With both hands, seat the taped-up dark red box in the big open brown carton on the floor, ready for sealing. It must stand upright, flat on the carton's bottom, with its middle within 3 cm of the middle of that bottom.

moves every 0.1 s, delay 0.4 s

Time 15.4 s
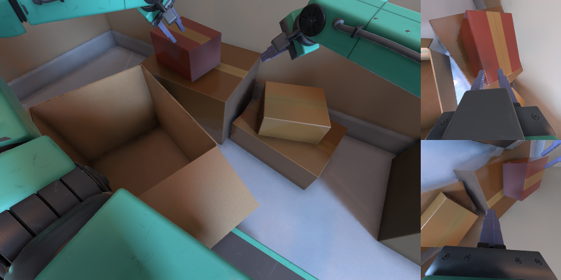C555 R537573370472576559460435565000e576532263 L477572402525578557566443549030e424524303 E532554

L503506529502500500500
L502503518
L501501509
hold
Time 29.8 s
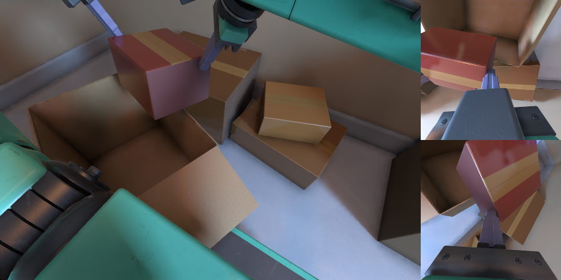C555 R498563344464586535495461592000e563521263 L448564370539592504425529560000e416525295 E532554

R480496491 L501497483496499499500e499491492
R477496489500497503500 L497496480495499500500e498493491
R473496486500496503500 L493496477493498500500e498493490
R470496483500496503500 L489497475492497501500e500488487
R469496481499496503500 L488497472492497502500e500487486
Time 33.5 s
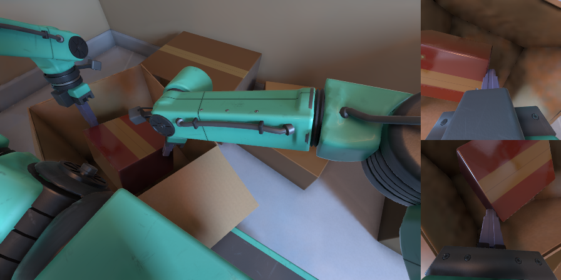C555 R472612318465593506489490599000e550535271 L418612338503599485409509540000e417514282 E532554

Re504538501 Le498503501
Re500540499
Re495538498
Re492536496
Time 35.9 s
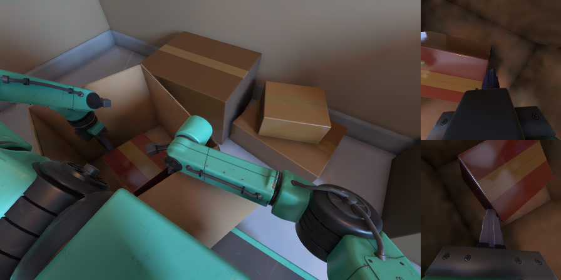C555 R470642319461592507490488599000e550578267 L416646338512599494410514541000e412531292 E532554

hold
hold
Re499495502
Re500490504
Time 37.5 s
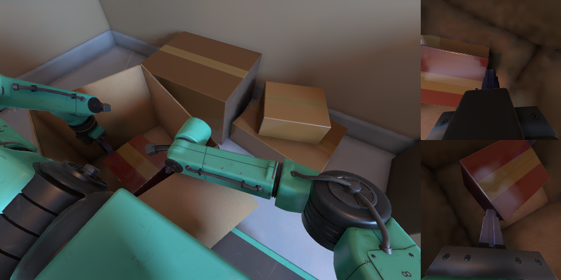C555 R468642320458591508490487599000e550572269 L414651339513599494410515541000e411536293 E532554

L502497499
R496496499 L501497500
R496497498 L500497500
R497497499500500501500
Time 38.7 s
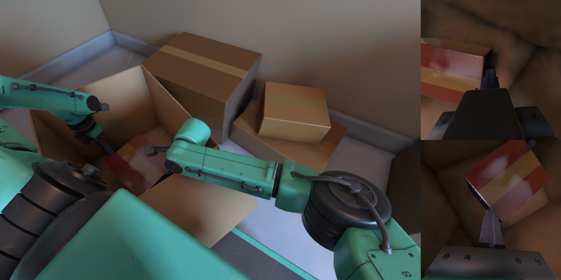C555 R467642319458591508490487599000e550572269 L413650340514599493410516540000e411536293 E532554

hold
hold
L500498501
hold
L500499500
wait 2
R500491500 L500490500
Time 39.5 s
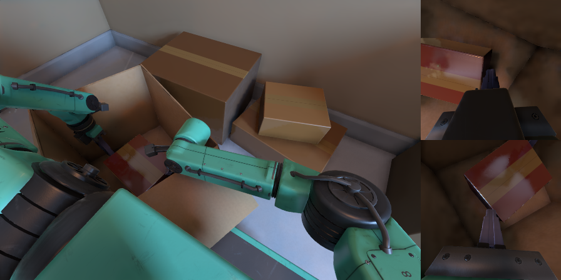C555 R468642319459591507490488599000e550572269 L412650340514599493410516540000e411537293 E532554

R501481499 L500481500
R502471499 L501471501500501500500
R502464499 L504464501500503500500
R501455498 L511457499500506500500
R502450498e508477504 L517454498501509500500
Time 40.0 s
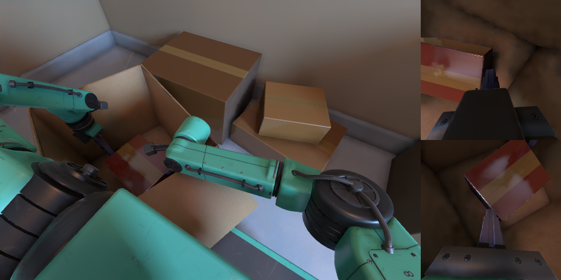C555 R468640319459591507490488599000e550571270 L412648340514599493410516540000e411536293 E532554

R503448498 L520452498501511500500
R503448498 L521452499500511500500
R505448497501499503500 L521454499500512500500
R508449496502499506500 L520457499500513499500
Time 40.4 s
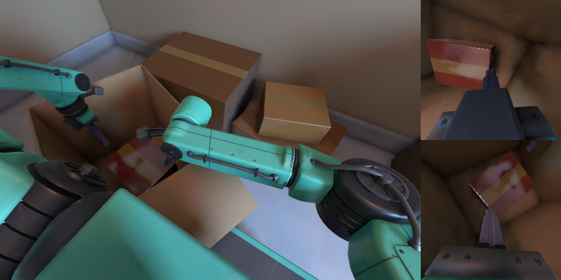C555 R468623318459591507490488599000e554566271 L416632340513599493413515546000e412526288 E532554

R512451494502500508500 L519464500501514499500
R516456493502500509500e528491493 L518471502501516499500
R529473491502500509500 L517474503501517500500
R542489489502500509500 L517475503501517500500
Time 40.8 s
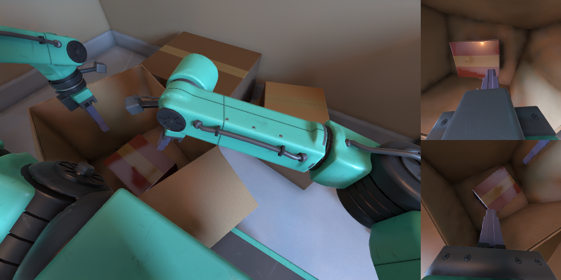C555 R470600317456589508490486599000e558556272 L424611340511599492422514561000e414516280 E532554

R548497487502499509500 L517475503501518500500
R548499487501499508500 L517476503501518500500
R544499488501500507500 L517481503501517500500
R539499489501500507500 L517488503501517499500
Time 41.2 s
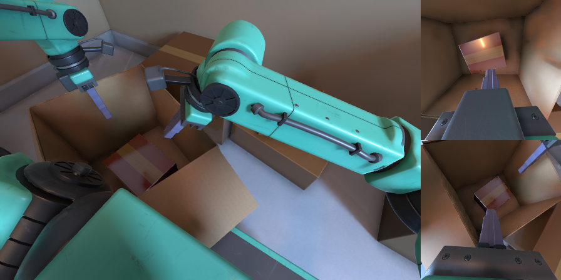C555 R481585314445583512493481598000e571554268 L432599341509599492439512578000e415514277 E532554

R531499491501499506500 L518495504502517499500e501502509
R522499494501499504500 L518498504502517500500
R512500496 L518499504501517500500
L518500504501517500500
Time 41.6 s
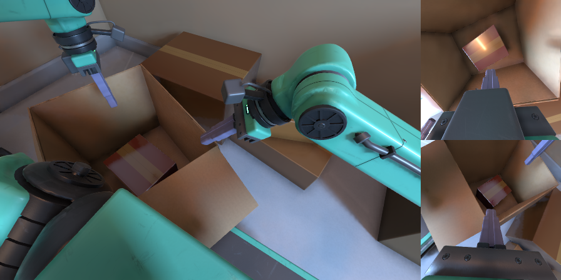C555 R501584309435575515495477597000e591562255 L439590342507599491462511592000e414514277 E532554

L518500505502517500500
L519499504502517500500
L519499504502517500500
L518499504502517499500
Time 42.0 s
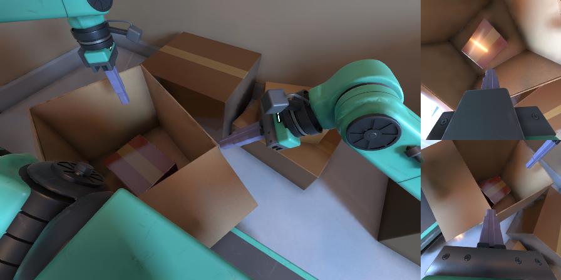C555 R509584307431571515496475597000e597565246 L447589344504600492487509599000e415516282 E532554

L518499504502517499500
L518499505502517500500
L519499505502517500500
L518499504502517500500
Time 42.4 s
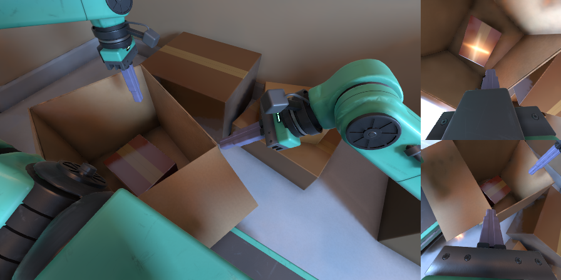C555 R508584306432571515496476597000e597565246 L455589346502600493514506599000e415519287 E532554

L518499504502517500500
L519499505502517499500
L519499505501517499500
L518499504501517500500
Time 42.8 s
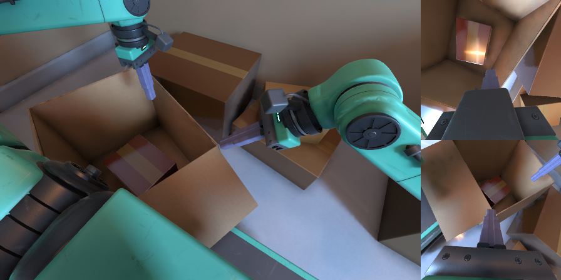C555 R508584306432571515496476597000e597565246 L463589349500600495539504592000e416523293 E532554

L518499504502516500500
L516499504502515499500
L513499503501513499500
L510498502501509499500
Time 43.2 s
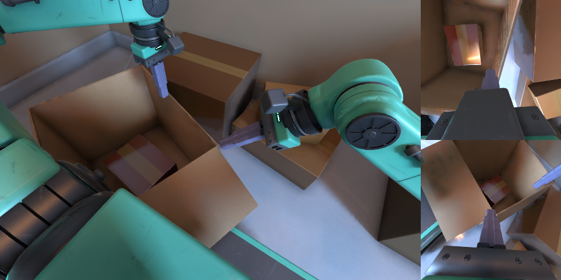C555 R508584306432572515496476597000e597565246 L471589351499600497562503579000e420523298 E532554

L506498501501505500500
L502499500
hold
hold
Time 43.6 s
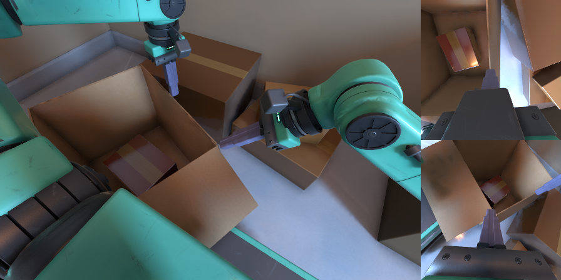C555 R508584306432571515496476597000e597565246 L478589352499600499577501564000e424521302 E532554

L500499499500500499540
L500499499500500500540
L500499500500500500540
L500499500500500500540
L500499499500500500513
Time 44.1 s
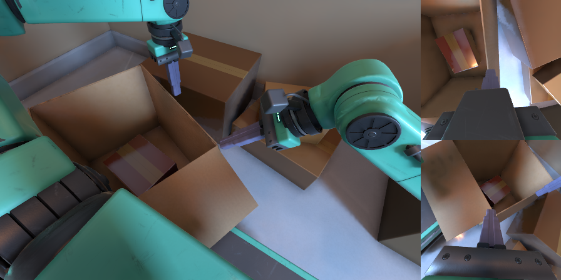C555 R508584306432571515496476597000e597565246 L479589353499600500579501562000e425521302 E532554

hold
hold
L500499500
L500505500
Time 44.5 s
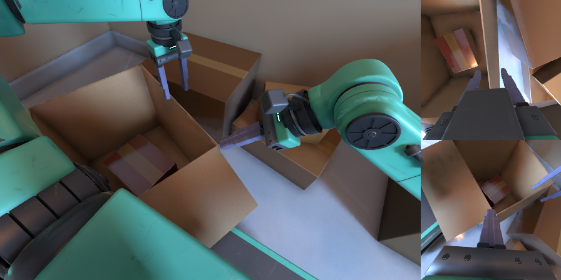C555 R508584306432571515496476597000e597565246 L479589353499600500579501562047e425521302 E532554

L499515499
L498526498
L498534498501500500500
L498533498
L499524498
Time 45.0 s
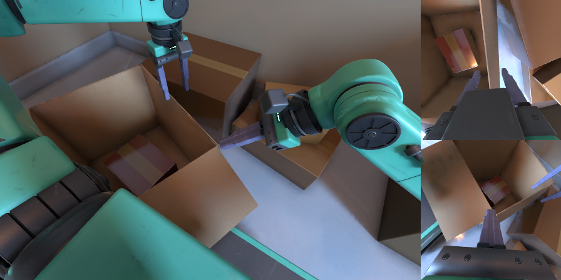C555 R508584306432571515496476597000e597565246 L479590353499600500579501562050e425521302 E532554

L499513499
hold
L500500499
hold
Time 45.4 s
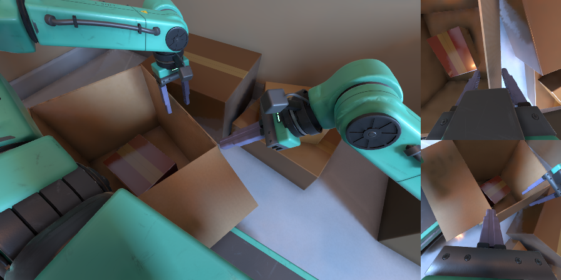C555 R508584306432571515496476597000e597565246 L478604352499600500579501562050e425525304 E532554

hold
L500499500500500500460
L500499500500500500460
L500499500500500500460
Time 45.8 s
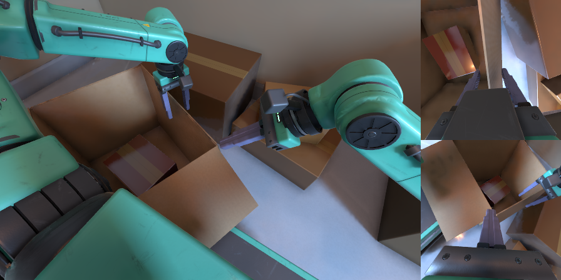C555 R508584306432571515496476597000e597565246 L478607352499600500579501562050e424526305 E532554

L499499498500500501482
L499499499
hold
hold
hold
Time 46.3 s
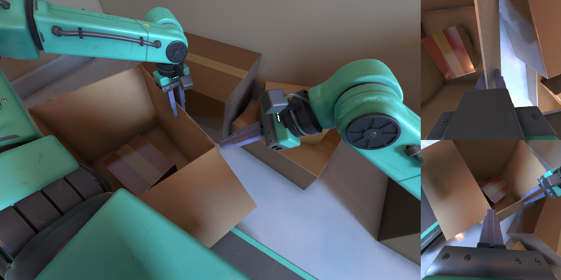C555 R508584306432571515496476597000e597565246 L478607352500600500579500562017e424526305 E532554

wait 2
L497499500499499501500
L494499502
L489499505499498501500
L484499507499498501500
L479499509499497502500
L475499511499497502500
